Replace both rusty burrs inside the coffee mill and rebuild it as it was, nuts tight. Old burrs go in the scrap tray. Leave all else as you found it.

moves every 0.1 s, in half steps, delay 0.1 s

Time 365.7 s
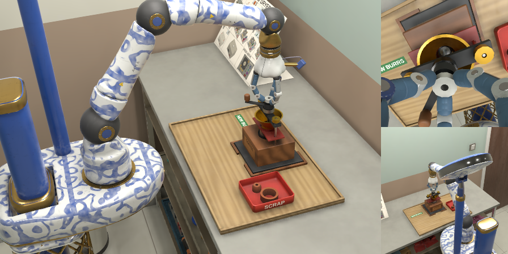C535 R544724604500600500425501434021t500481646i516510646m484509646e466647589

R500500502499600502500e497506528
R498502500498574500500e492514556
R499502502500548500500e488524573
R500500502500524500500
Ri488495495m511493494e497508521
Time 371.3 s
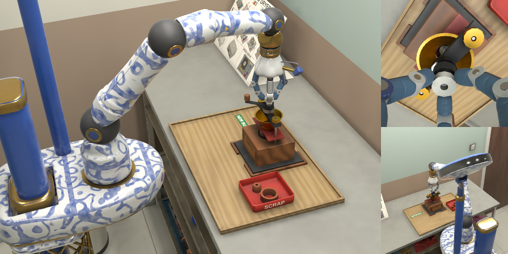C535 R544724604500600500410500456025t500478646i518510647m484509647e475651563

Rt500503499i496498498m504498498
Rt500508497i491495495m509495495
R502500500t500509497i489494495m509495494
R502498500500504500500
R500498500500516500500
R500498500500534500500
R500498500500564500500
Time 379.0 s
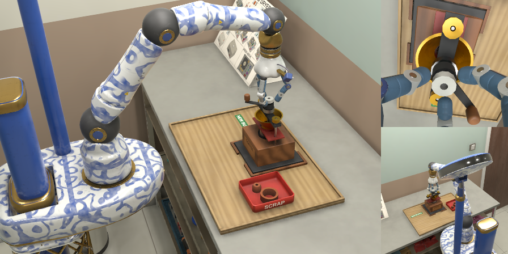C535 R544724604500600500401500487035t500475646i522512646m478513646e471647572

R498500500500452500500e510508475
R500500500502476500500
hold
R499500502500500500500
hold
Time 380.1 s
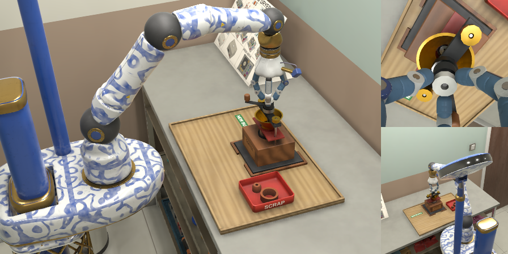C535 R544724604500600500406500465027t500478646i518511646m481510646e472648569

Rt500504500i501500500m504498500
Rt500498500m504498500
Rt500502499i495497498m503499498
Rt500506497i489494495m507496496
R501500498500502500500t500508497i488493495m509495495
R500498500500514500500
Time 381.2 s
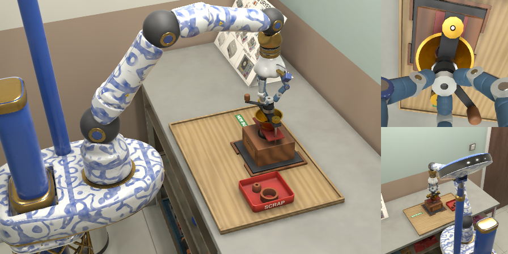C535 R544724604500600500403500525022t500480646i517509647m485509646e471648572

R500500498499606502500t500510496i486494493m511493494
R498500500499606502500i486493493m512492493
R498498500500606500500m513493493
R498498499500606500500
R498498499500606502500
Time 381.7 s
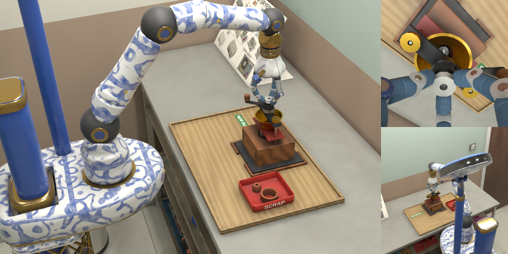C535 R544724604500600500470500595021t500480646i515509646m484508646e469647576

R498498499500606502500
R498498499499606502500
R498498500499606502500
R496498501500606500500
R496498501500606500500
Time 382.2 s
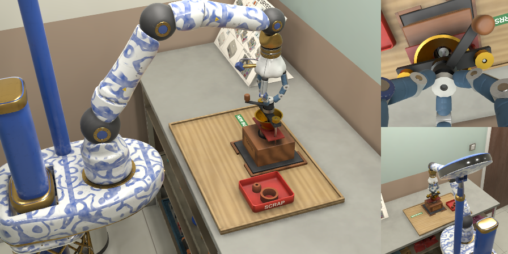C535 R544724604500600500565500576021t500481646i515510646m484508646e468646581

R496498501500606502500
R498498500500606502500
R496498501500606500500
R496498501500606500500
R497498503500606502500
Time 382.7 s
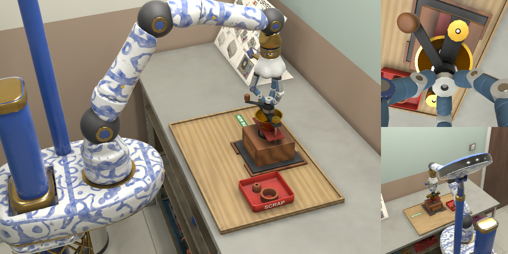C535 R544724604500600500599500485021t500481646i516510647m484509646e467646585

R499498502500606502500t499508496i487490492m514492492
R499498502500606500500t499508496m514493493
R499498502500606500500
R497498503500606500500
R499498502500606500500
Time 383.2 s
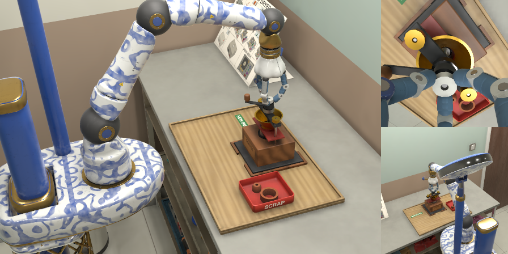C535 R544724604500600500540500408021t500481646i517509647m485510646e465647589

R499498502500600502500
R499498502500592502500t499509496i485492492m512492493
R500498502500568500500
R500498502500544500500
R500498502500522500500
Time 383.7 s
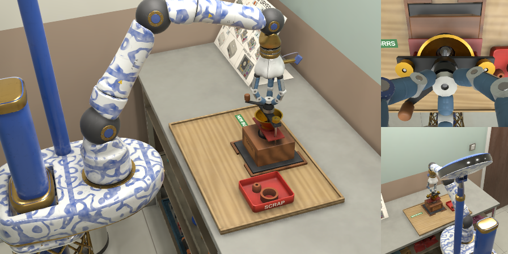C535 R544724604500600500468500405021t500481646i517509647m486510646e465648593

Rt499509496i485494492m512491493
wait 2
Rt500504498i492497497m506495497
R500496500t500499500i500500501m501500500
Ri501500500m499500500
R500496500500498500500t500498500i501500500m499501500
R500498500500488500500t500498500i501501499m498501499
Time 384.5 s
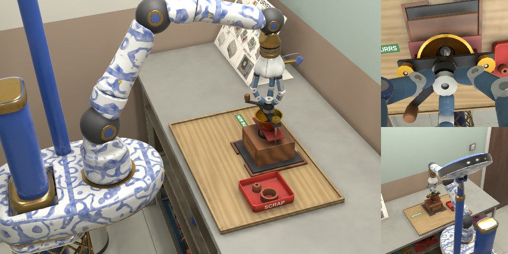C535 R544724604500600500466500406025t500480646i519510647m485512647e465648593

R500502500500478500500t500497500i502501499m498501499
R500502500500476500500t500495500i504503499m494502500
R500502498500478500500m494502501
R500502498500486500500t500497501m495501501
Ri501502500m497500500
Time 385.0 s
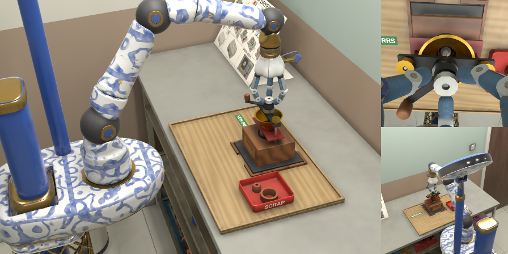C535 R544724604500600500483500401035t500474646i523512646m479514646e465648592

R500500500m498500500
hold
hold
R500500500500498500500
R500500500500494500500
R502498500500492500500
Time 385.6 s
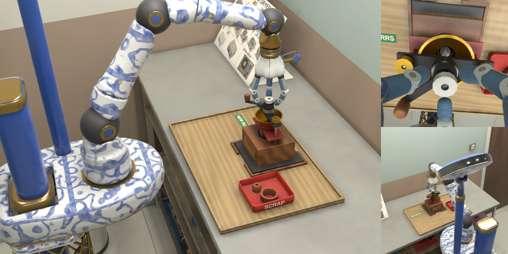C535 R544724604500600500486500401037t500474647i523514646m477514646e465648592

R502498500500494500500
R500500500500496500500
hold
hold
Rt500503500i498499500m502499500
Rt500506500i496498500m504497500
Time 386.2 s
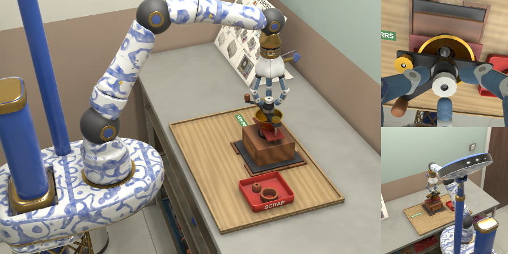C535 R544724604500600500490500401037t500474647i523513646m477514646e465648592

hold
Rt500506500i496498500m504497500
Rt500506500i496498500m504498500
Rt500501499i496498500m504498500
Rt500500499i496498500m504498500
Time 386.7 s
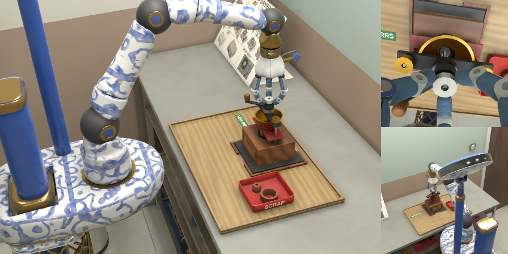C535 R544724604500600500490500401024t500480647i518511647m483510647e465648592

Rt500506498i496497498m504497498
Rt500515494i486492493m514492492
Rt500523489i477487485m524487484
Rt500524487i474485483m526485482
R500498498
R500498498500502500500i476484483
R500498498500510500500
R500498498500518500500
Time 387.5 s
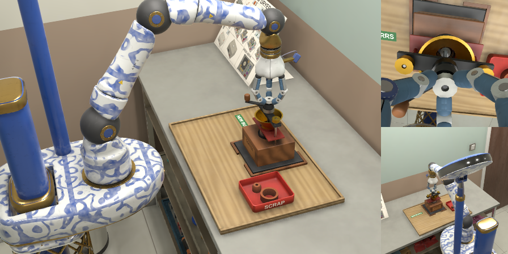C535 R544724604500600500486500401020t500483646i516509646m484509646e465648592

R500498498500524500500
R500498498500526500500
R500498498500528500500
R501498498500528500500i473488483m523483483
R501498498500528500500
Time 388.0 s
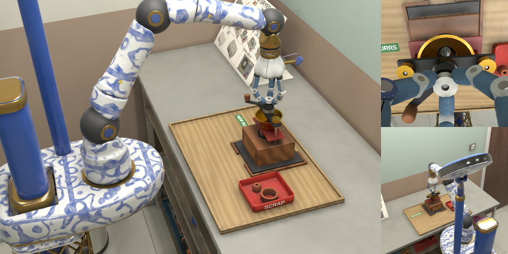C535 R544724604500600501463500407020t500483646i518507646m487511645e465648593

R501498498500526500500i472490483m521481484
R501498498498524500500
R501498498498520500500
R501498498500518500500m521480483
R501498498500516500500i471491482m520479483
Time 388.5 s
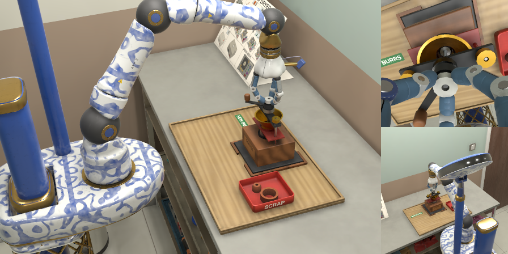C535 R544724604500600500445500417020t500483646i518507646m487511646e465648594

R501498498500514498500
R501498498500512498500
R500498498500512500500
R501498498500512500500i471492483m519478483
R501498498500512500500
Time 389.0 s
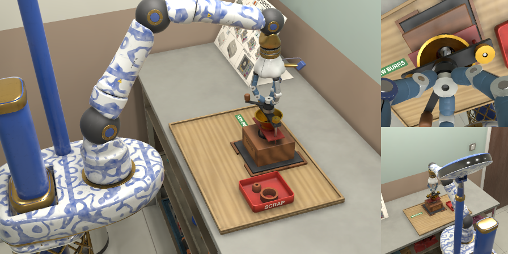C535 R544724604500600500436500423020t500483646i518507646m486511646e465648595

R499498496500512500500i470493483m519477483
hold
hold
R500498498500506500500
R500498498500508500500t501523488i470493483m519477483
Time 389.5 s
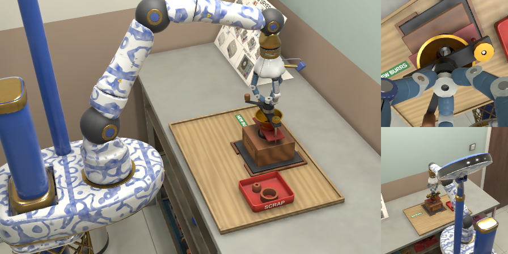C535 R544724604500600500432501427020t500483647i517507646m486510646e464648595

R500498498500506500500
hold
Rt501523487i470494482m518476482
hold
Rt501518491i477492487m517483487
R500496498t500506498i491498497m505493497
Rt500499500i500501500m500501500
R501496498t500499500i501501500m499501500
